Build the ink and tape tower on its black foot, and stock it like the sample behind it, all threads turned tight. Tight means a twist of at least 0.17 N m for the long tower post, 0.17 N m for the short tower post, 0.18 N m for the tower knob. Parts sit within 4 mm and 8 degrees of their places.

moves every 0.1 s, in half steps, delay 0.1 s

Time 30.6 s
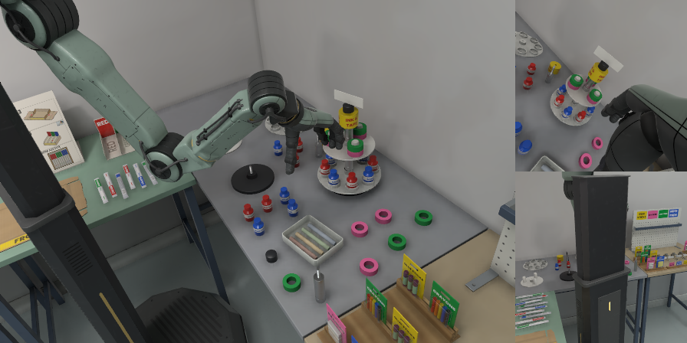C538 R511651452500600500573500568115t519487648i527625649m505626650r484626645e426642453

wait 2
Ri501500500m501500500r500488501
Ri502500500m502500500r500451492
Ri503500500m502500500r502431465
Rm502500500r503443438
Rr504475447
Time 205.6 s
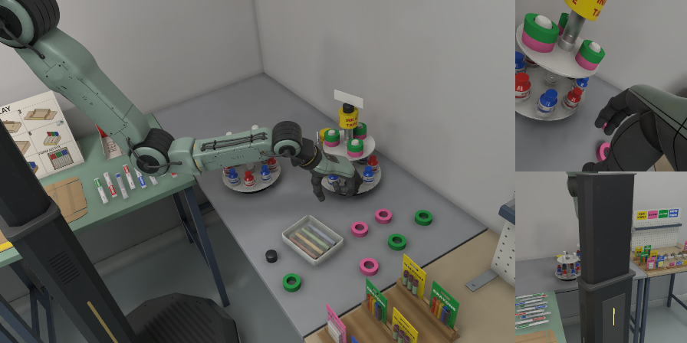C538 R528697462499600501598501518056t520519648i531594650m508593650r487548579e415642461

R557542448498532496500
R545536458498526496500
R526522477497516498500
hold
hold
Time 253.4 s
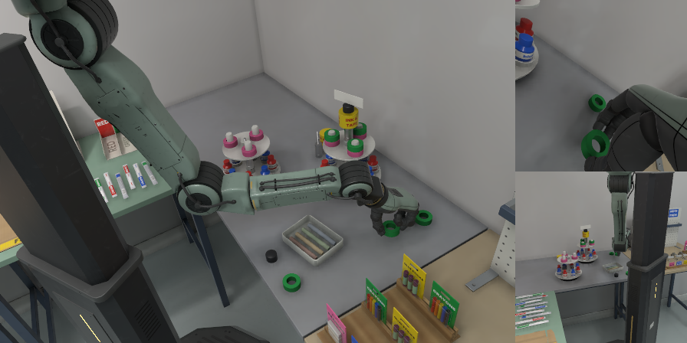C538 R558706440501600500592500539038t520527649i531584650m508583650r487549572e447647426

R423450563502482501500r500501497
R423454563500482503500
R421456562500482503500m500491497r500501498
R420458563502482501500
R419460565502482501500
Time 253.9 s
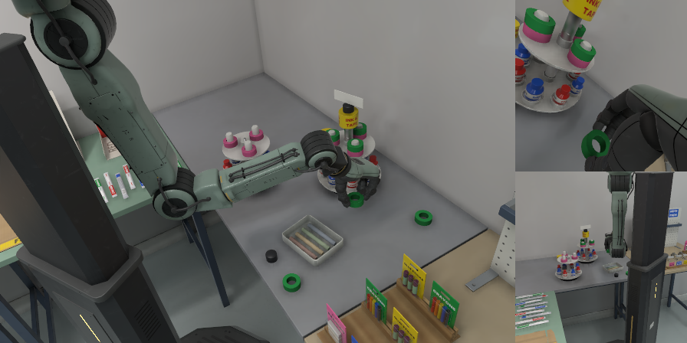C538 R537692457501600500584499553037t519528649i531584650m508583650r487551568e431651428

R419462565500482503500
R420462563500482503500
R420462563500484503500
R419464565500484503500
R419464565502482501500
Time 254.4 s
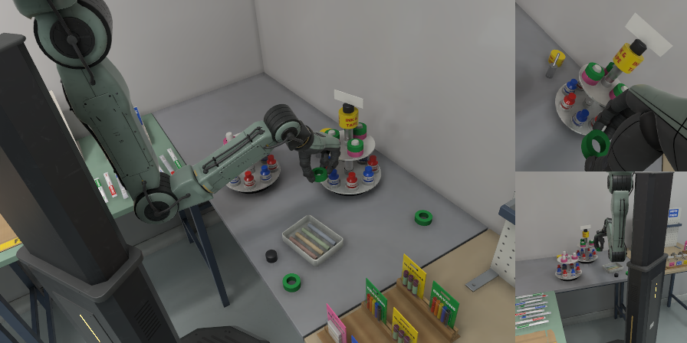C538 R513680476501600499574500567037t519528649i531584650m508583650r487551568e416652428

R418466567502482501500
R418466567500482503500
R418468567500482503500
R419468568502482501500
R418470567502482501500
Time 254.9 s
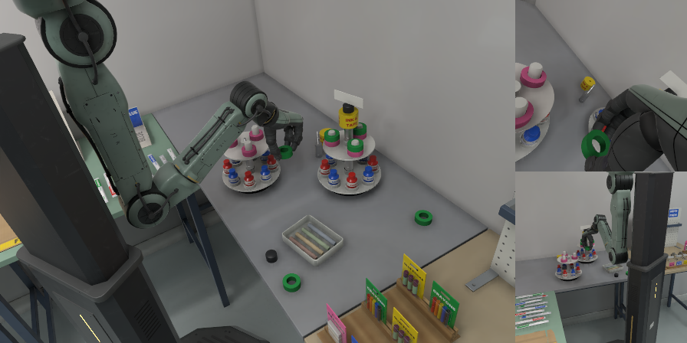C538 R493672492501600499563500577037t519528649i531584650m508583650r487551568e412652426

R415472567500482503500
R415474567500482503500
R417478568502482501500
R417482568502482501500
R414488569500482503500
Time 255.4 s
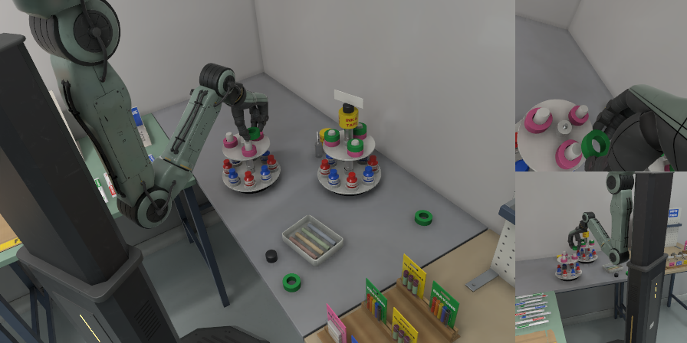C538 R468664512501600500549500587037t519528649i531584650m508583650r487551568e413652425

R417498568500482503500
R433520555502484501500
R452538539502486501500
R474530519
hold
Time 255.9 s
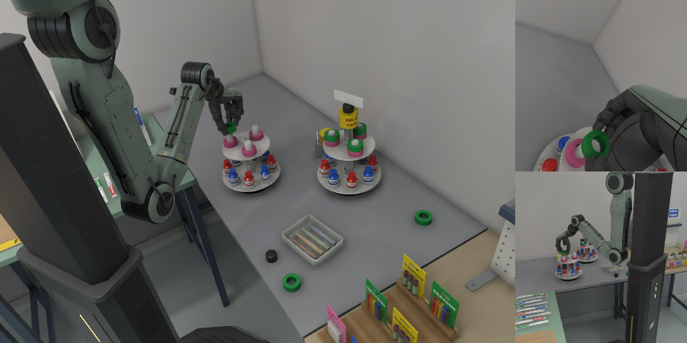C538 R452669525501600500537500593037t519528649i531584650m508583650r487551568e414652426

hold
hold
R499520502
R497536500
R496536499
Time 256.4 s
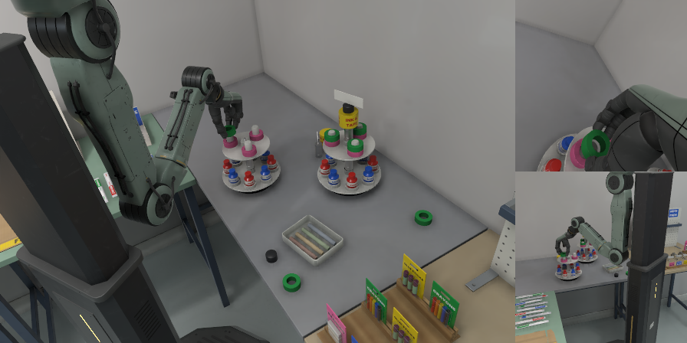C538 R452672525500600500537500593037t519528649i531584650m508583650r487551568e413652425

R498528499502500501500
R500516500
hold
hold
R500500500
hold
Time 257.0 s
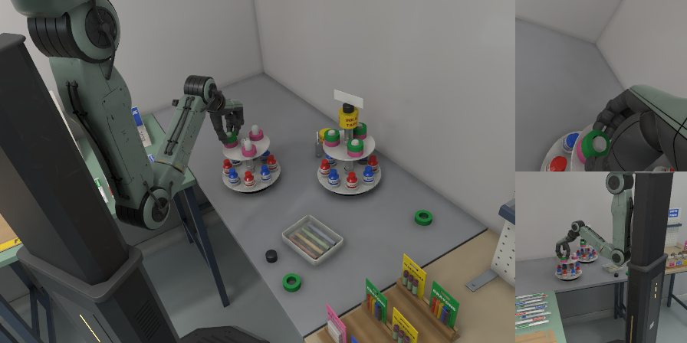C538 R452677525500600501537499593037t519528649i531584650m508583650r487551568e412652422

Rt501512497i499494498m500494498r500501500
Rt500503500i500498500m500499500r500501500
Rt500499500i500501500m500501500r500499500
Rr500499500
Ri500501500m500501500
Rt500499500i500501500m500501500
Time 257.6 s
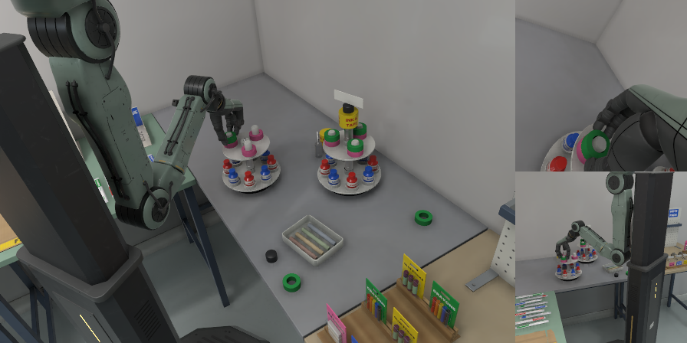C538 R452677525500600501537499593041t519525649i531586650m508585650r487551568e412652422

Rt500497500i500504500m500504500
R500498500t500493500i500508500m500509500r500499504
R500490500r500499506
R504464498r500500508
R515444489i499501500r500499507
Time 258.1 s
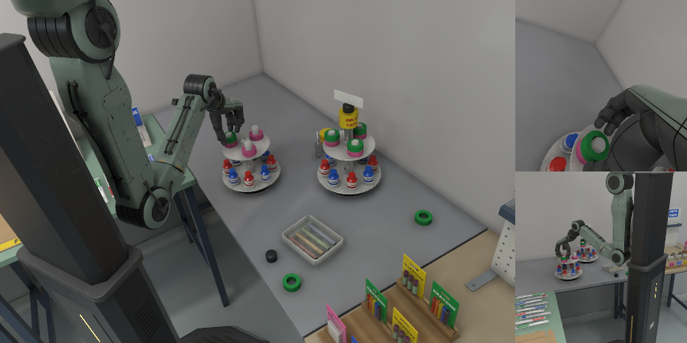C538 R452675524500600501537500593055t519519649i531593650m508593650r487549572e412652423

R543452464r500499505
R565474441497502500500r500499503
R571494428497504500500
R570510422500504500500r500500501
R565520419500504500500
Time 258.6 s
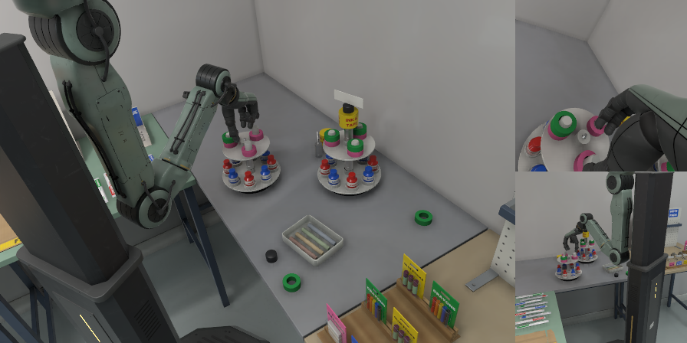C538 R466667511499600500539500592057t519518649i530594650m508594650r487548579e412652424

R561526418498504499500
R555530416498504499500
R552532414498504499500
R546534412498504499500
R542538410498504499500
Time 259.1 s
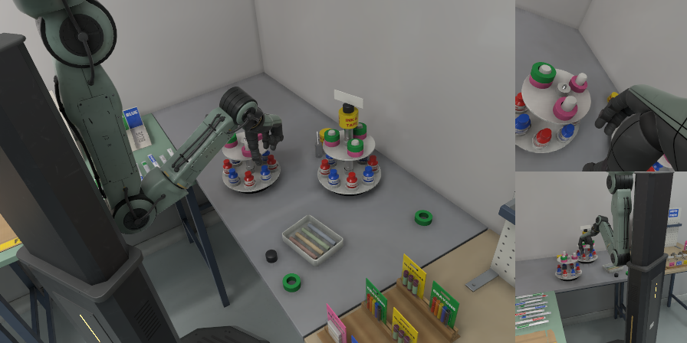C538 R482674488499600501542499591057t519518649i530594650m508594650r487548580e405652422

R538538409
R532540407498504499500
R528540407
R525540407496504499500
R520540406496504499500
